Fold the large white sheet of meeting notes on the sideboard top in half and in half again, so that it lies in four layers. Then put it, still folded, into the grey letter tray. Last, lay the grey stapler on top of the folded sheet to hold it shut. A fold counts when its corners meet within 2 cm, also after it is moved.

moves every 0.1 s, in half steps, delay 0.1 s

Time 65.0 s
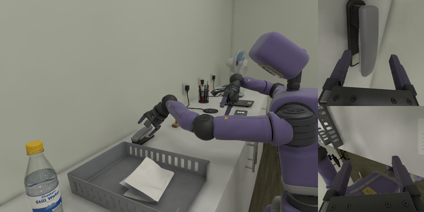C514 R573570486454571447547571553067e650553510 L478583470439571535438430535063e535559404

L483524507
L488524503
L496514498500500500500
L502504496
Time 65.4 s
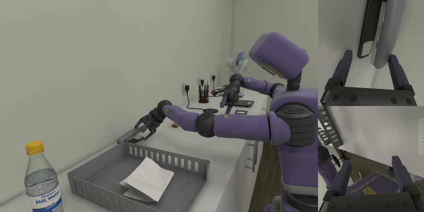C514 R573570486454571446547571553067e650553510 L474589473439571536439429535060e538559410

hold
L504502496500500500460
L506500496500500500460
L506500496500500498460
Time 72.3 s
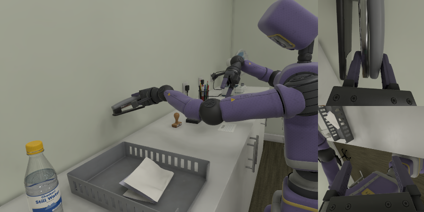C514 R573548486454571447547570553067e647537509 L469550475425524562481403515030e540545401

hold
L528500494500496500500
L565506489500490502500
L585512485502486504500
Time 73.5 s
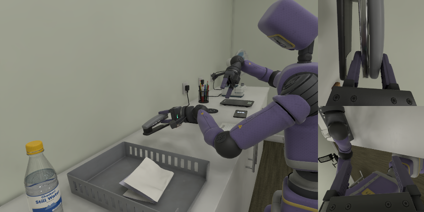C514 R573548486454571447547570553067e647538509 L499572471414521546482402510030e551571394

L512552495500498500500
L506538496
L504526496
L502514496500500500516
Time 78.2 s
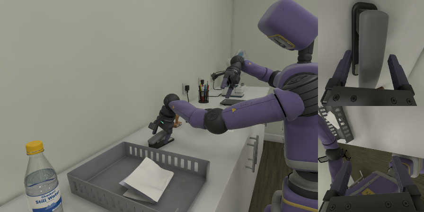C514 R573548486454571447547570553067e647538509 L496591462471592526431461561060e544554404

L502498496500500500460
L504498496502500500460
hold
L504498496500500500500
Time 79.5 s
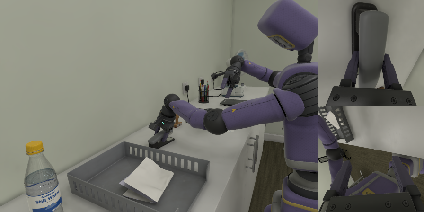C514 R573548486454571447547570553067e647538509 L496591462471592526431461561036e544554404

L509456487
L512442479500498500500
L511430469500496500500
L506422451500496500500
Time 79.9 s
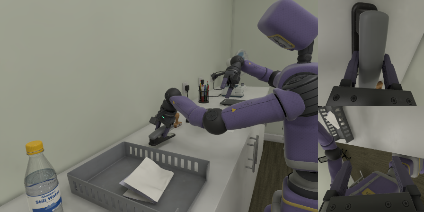C514 R573548486454571447547570553067e647538509 L498582459470592526431461560036e542553400

L499420434500496500500
L493432420500492498500
L491452414500490498500
L484468407500488498500
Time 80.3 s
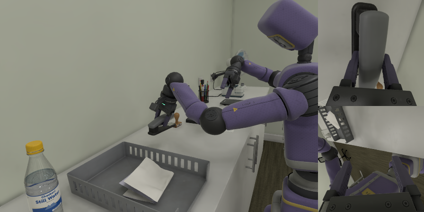C514 R573548486454571447547570553067e647538509 L498568447470592525428461558036e539550393

L480478401498486498500
L477486396498486498500e494484428
L475488392498484498500e498480424
L477492392500484498500
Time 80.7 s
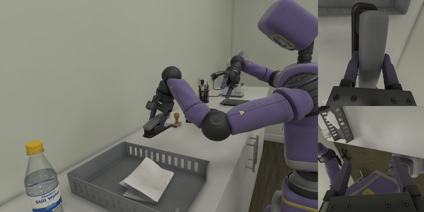C514 R573548486454571447547570553067e647538509 L492563424468593520422462550036e537548374

L481498397500486498500
L483508397498488498500
L485518395498488498500
L490530404500488500500
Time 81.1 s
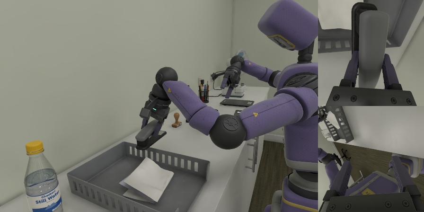C514 R573548485454571447547570553067e647538509 L488563404468593517417464543036e539547363

L494540422500490500500
L498546454498492500500
L501550484
L504558498
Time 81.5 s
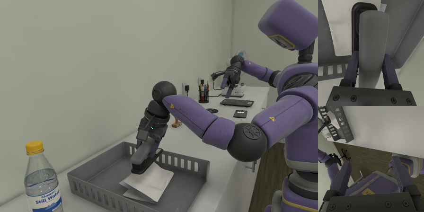C514 R573548485454571447547570554067e647538509 L486572387467593515414464537036e545549351

L504560500
L504550500
L504538500
L504528500
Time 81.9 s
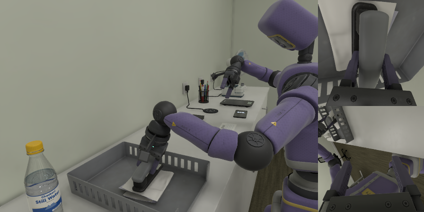C514 R573548485454571447547570554067e647538509 L486586387467593514414464536036e548554350

L504518500
L504508500
hold
hold
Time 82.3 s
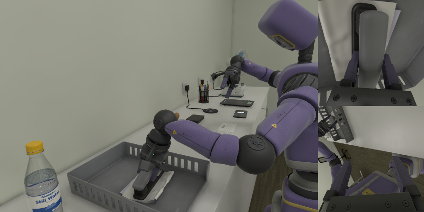C514 R573548485454571447547570554067e647538509 L486589387467593514414464536036e548555350

hold
L504472500
L502446500
L496438502
L492450505
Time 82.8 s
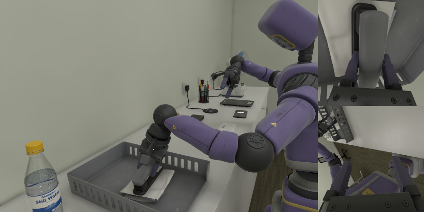C514 R573548485454571447547570554067e647538509 L486582387467593514414464536036e546552351

L490490505
L490528505
L496544502
L502542500
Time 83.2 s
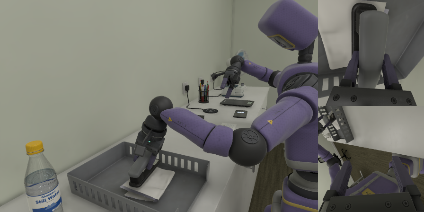C514 R573548485454571447547570553067e647538509 L483582388467593514414464536036e545552353

L504532498
L504522500
L504510500
hold
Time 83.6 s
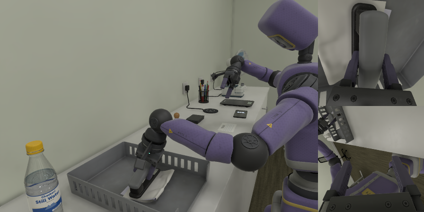C514 R573548485454571447547570554067e647538509 L483589389467593514414464536036e546555353

hold
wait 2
L502502500500500500523
hold
L504500500
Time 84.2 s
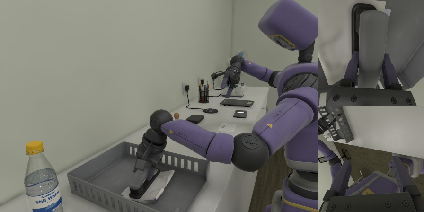C514 R573548485454571447547570553067e647538509 L483589389466593514414463536036e547555353

hold
L504494498500500500505
L508486495
L514476495
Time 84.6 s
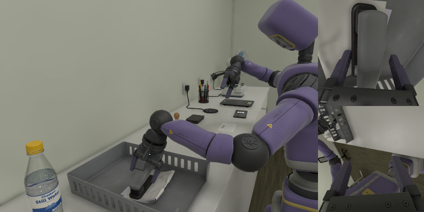C514 R573548485454571447547570554067e647538509 L483590389467593514414464536064e547555353

L521458492
L523442490
L515438487492498497500
L502438482480498496503
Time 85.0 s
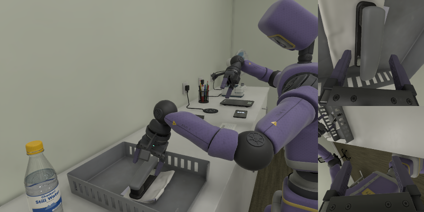C514 R573548485454571447547570554067e647538509 L487579387467593513414464537064e546551350

L488434471472498496500
L474430458468498497504
L464428449468498497500
L462432449470498497500
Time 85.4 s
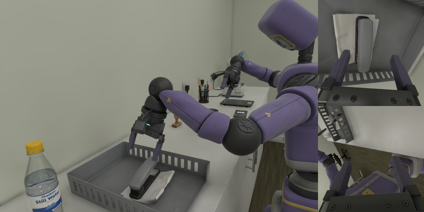C514 R573548485454571447547570553067e647538509 L482565379470595492412475542068e540542358

L477456468482498498500
L495484488
hold
L504500498498500502500
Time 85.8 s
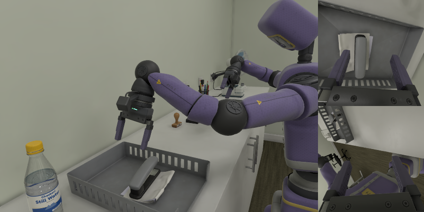C514 R573548485454571447547570553067e647538509 L478557374472594482412482543068e538537362

hold
hold
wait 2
L502498502
hold
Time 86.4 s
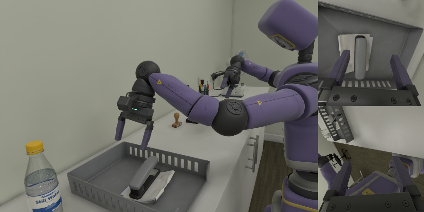C514 R573548485454571447547570553067e647538509 L478558374471594481412481543068e538538361

L504500502
hold
hold
hold
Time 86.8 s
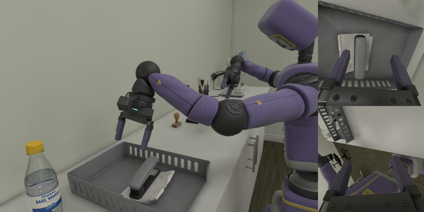C514 R573548485454571447547570553067e647538509 L478558374471594481412481543068e538538362

hold
hold
hold
hold
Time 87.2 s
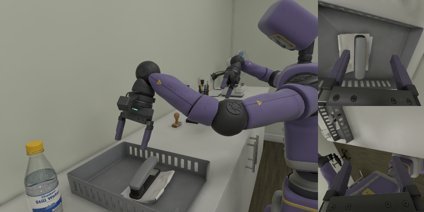C514 R573548485454571447547570554067e647538509 L478558374471594481412481543068e538538362

hold
hold
hold
hold
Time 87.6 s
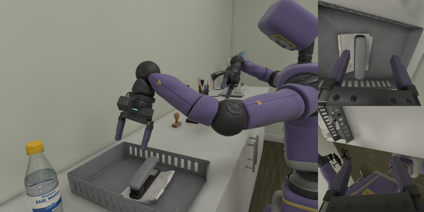C514 R573548485454571447547570553067e647538509 L478558374471594481412481543068e538538362

done
